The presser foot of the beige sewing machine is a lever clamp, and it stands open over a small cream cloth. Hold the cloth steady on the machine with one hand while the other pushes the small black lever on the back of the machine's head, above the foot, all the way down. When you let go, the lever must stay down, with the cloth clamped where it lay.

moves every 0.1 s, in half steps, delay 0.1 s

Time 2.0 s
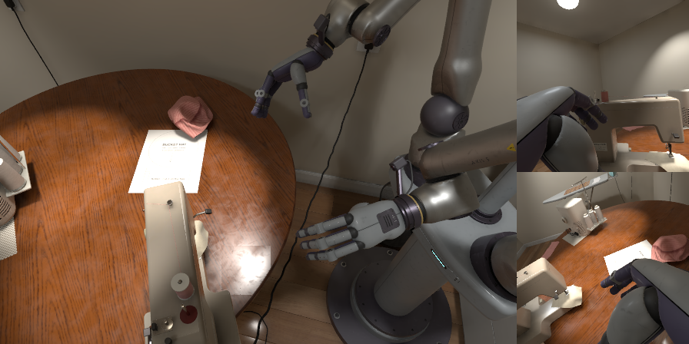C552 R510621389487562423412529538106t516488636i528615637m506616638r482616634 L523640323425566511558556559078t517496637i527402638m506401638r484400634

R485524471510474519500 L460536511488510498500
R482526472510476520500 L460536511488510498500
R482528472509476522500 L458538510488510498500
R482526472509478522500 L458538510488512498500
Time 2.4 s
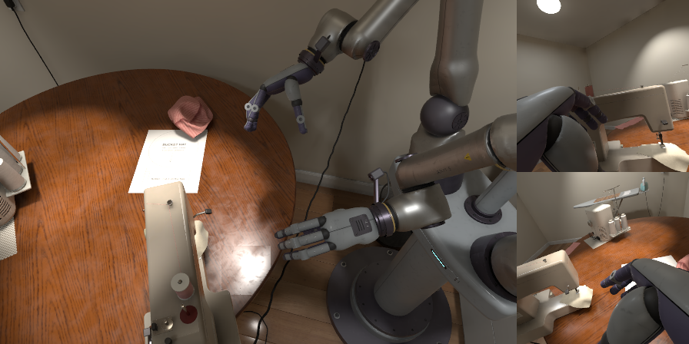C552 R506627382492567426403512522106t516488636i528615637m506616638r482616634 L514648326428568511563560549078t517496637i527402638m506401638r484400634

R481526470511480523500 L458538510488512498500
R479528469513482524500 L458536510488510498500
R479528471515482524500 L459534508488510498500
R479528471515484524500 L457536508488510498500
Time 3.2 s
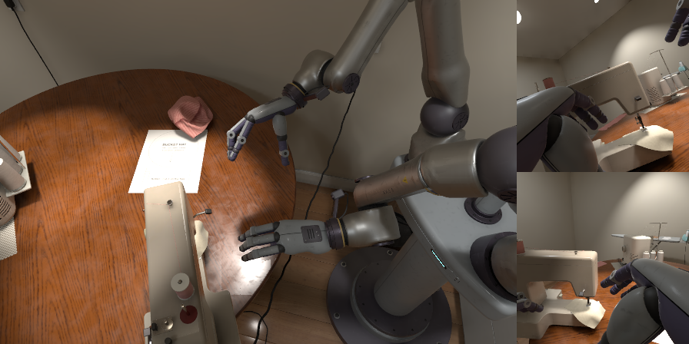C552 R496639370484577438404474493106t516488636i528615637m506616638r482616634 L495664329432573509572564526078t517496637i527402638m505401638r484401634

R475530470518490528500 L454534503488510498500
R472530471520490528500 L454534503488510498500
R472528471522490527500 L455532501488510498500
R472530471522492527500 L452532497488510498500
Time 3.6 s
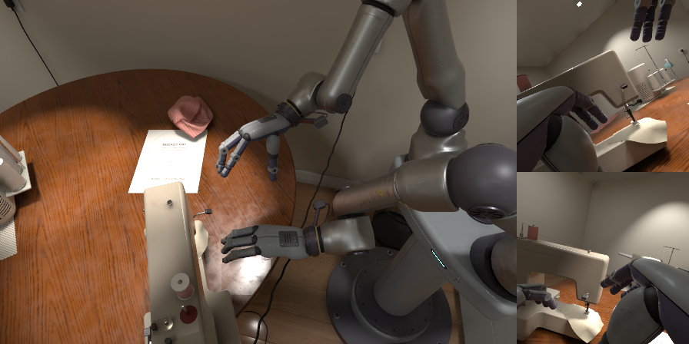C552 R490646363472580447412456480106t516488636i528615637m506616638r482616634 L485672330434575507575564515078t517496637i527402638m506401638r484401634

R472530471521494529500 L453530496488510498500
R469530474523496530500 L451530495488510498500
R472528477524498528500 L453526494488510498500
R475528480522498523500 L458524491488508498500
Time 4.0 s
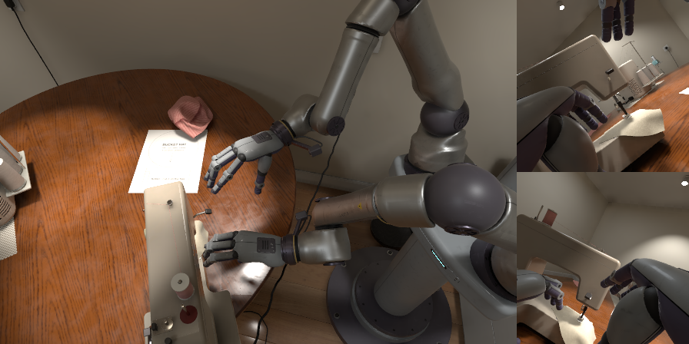C552 R483652358456580460425443468106t516488636i528615637m506616638r482616634 L475679329436577505577564503078t517496637i527402638m506401638r484401634

R481522489517500517500 L470516494492506499500
R488514493512500513500 L481512495496504501500
R495506496 L491504497498502499500
hold
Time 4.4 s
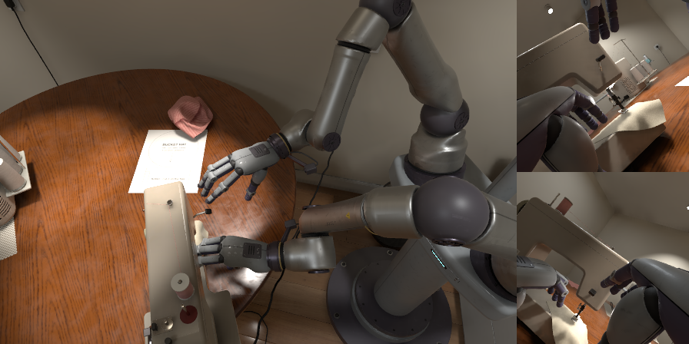C552 R479656356447578468432438461106t516488636i528615637m505616638r482616634 L469682328437578503578563496078t517496637i527402638m505401638r484401634

R500500500500500500500
R500500500
hold
R499500497 L493502502
R496502494 L485504501
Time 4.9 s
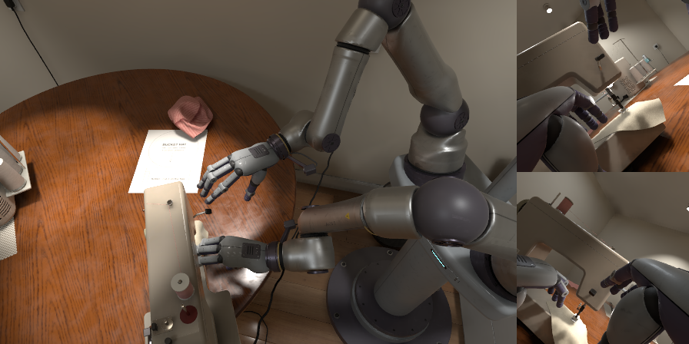C552 R479656356446578468432438461106t516488636i528615637m506616638r482616634 L468682328437578503578563496078t517496637i527402638m505401638r484401634

R495504492 L480510501
R493504489 L478518503
R493506489 L480524503
R496508492 L491524501
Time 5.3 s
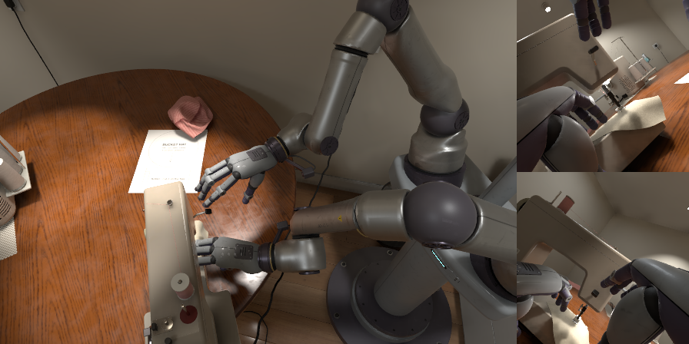C552 R477657354446578468432438461106t516488636i528615637m505616638r482616634 L464686328438578503578562496078t517496637i527402638m506401638r484401634

R499506497 L498518499
R498504499 L498510499
L500508500500500500500
R500502500 Lm500501500
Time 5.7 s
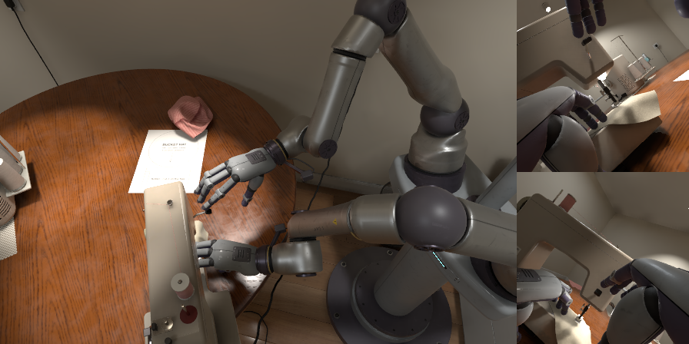C552 R477658353446578468432438461106t516488636i528615637m506616638r482616634 L463688328437577503577563496080t517496637i527400638m506400638r484401634

Li500503500
Lm500502500
Li500504501
R502504501
R504512501 Li500505501m500503500
R506520502
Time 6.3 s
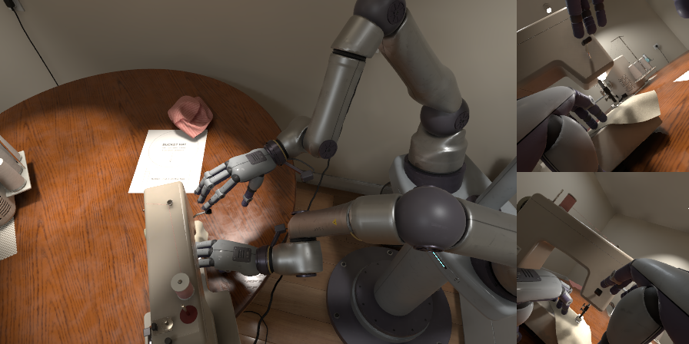C552 R477658353446578468432438461106t516488636i528615637m506616638r482616634 L463688328436577503577564496080t517496637i527399638m505400638r484401634

R508526503
R506532500 Li499505500
R503536499 Li499506500
R496532499
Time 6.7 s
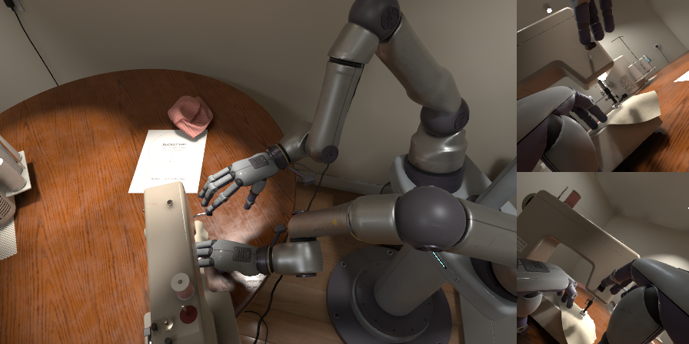C552 R479664353446578468432438461106t516488636i529616637m506616638r482616634 L463688328436577503577564496080t517496637i527400638m505401638r484401634

R494530500
R490522498 Lm500502500
R490514498
R494506498 Li499506500
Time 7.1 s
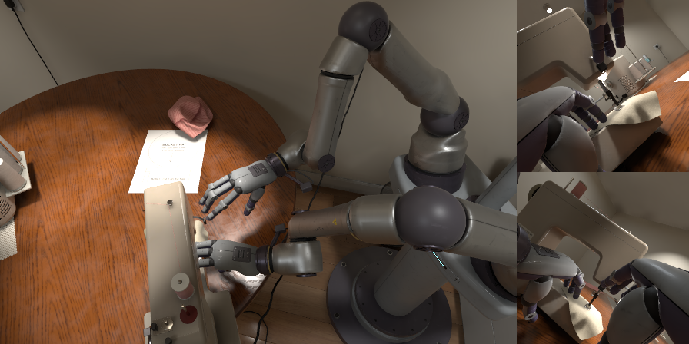C552 R477670353446578468432438461106t516488636i528615637m506616638r482616634 L463688328436577503577564496079t517496637i527401638m506401638r484401634

R498504499
hold
hold
R504500501 L504502499t500503500i500502501m500499500r500497500
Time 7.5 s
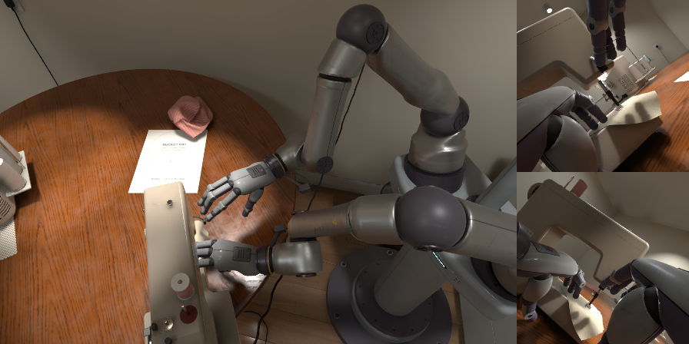C552 R477670353446578468433437461106t516488636i528615637m505616638r482616634 L463688328436577503577564496078t517496637i527401638m505401638r484401634

R509496503 L511494500t500508500i500495501m500492500r499492500
R518488509 L523480500t500513500i501488501m500484500r499487500
R526480516 L537466498t500513499m500484500
R535472526 L555460496i501492499m500491500r499492500
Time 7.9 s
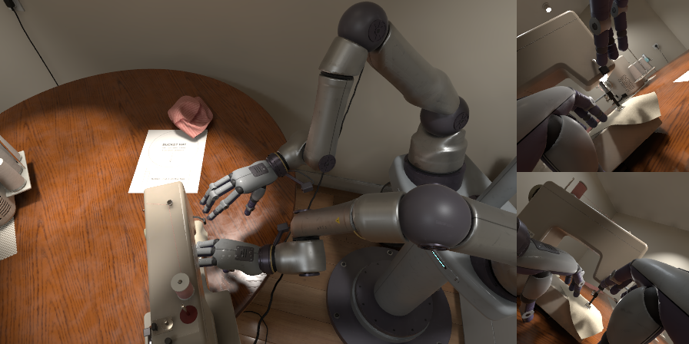C552 R479669354446578468432438461106t516488636i528615637m506616638r482616634 L465686328437578503577563496094t516505637i527396639m505393638r483393634

R539468533 L570460494i501494498
R539466540 L579462493r500497500
R537468543 L579466493
R532472541 L572470494
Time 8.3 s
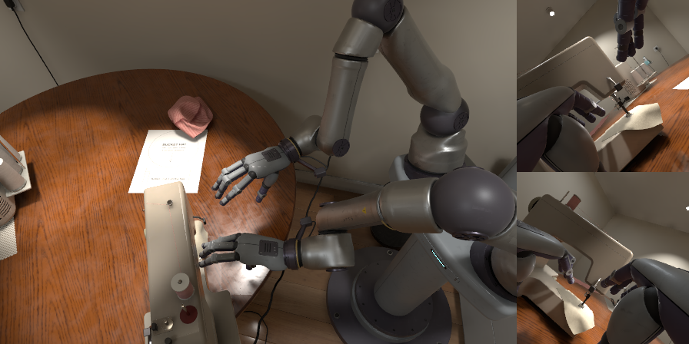C552 R487663361446578468432438461106t516488636i528615637m506616638r482616634 L480677327437578503577563496106t516512636i528386637m505384638r482384634

R525476537 L564476493
R516482525 L546484495
R511488517 L529490498
hold
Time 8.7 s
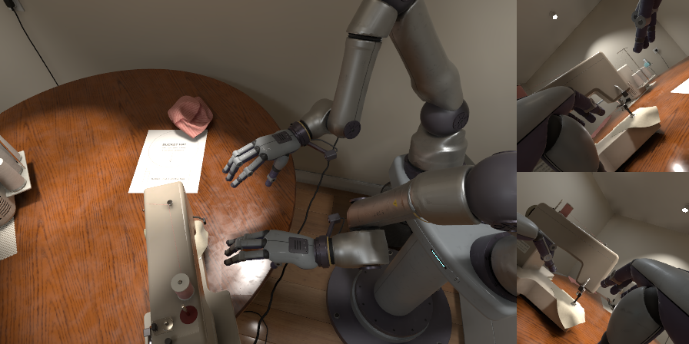C552 R493657369446578468432438461106t516488636i528615637m505616638r482616634 L494672326437578503578563496106t517512636i528385637m506384638r482384634

hold
L500500500
hold
hold
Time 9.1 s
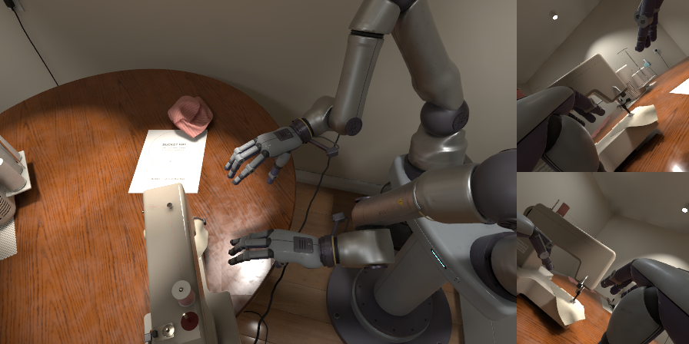C552 R493657370446578468432438461106t516488636i528615637m505616638r482616634 L495671325437578503578563496106t517512636i528385637m505384638r482384634

hold
hold
hold
hold
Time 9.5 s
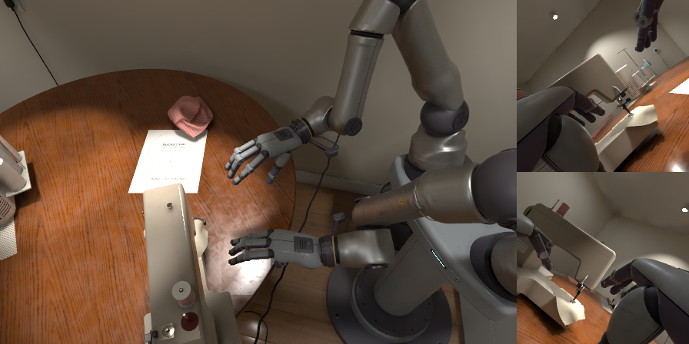C552 R493657370446578468432438461106t516488636i528615637m506616638r482616634 L495671325437578503578563496106t517512636i528385637m505384638r482384634

hold
hold
hold
hold
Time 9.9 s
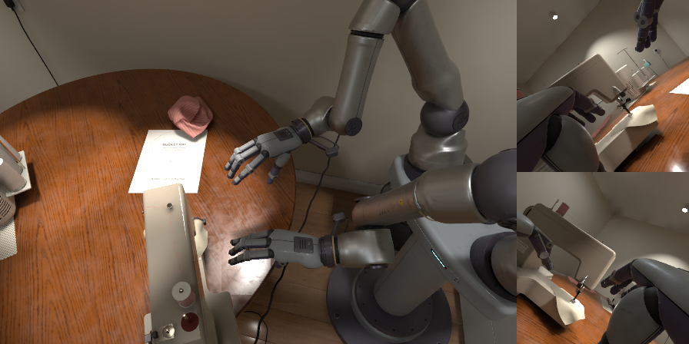C552 R493657370446578468432438461106t516488636i528615637m505616638r482616634 L495671325437578503578563496106t517512636i528385637m506384638r482384634

hold
hold
hold
hold
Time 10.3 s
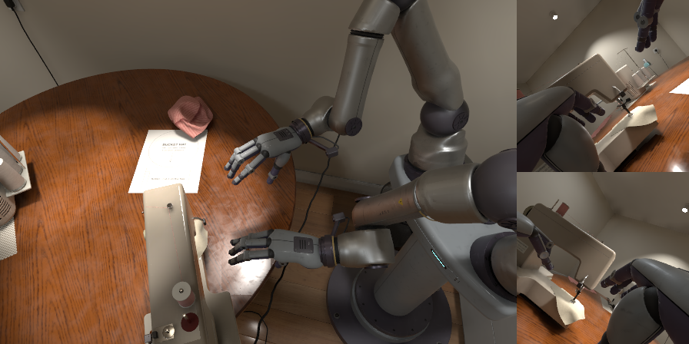C552 R493657370446578468432438461106t516488636i528615637m506616638r482616634 L495671325437578503578563496106t517512636i528385637m505384638r482384634

hold
hold
hold
hold
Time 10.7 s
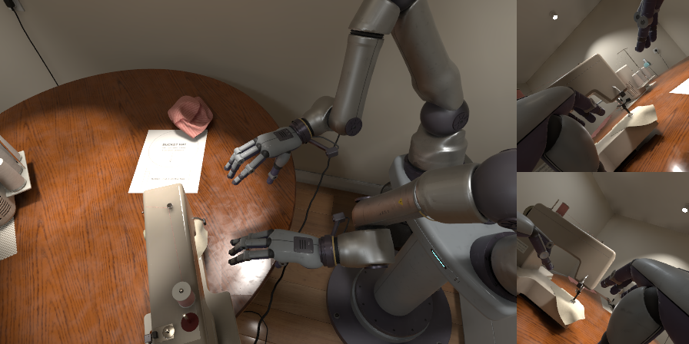C552 R493657370446578468432438461106t516488636i528615637m505616638r482616634 L495671325437578503578563496106t517512636i528385637m506384638r482384634

done
